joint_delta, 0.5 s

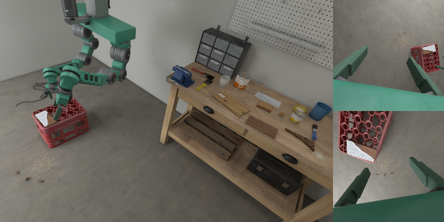R joints -19 -35 69 68 134 129 121, 381 -101 612, -1 0 -100, -53 85 0, 104. L joints 22 15 85 26 72 -135 10, 580 383 938, 40 -21 -89, -47 -88 0, 104. Torso joints 74. Base. Camera 861 1244 1717, -64 -39 -67, -62 77 15

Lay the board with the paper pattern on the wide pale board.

R633577398410601320250500
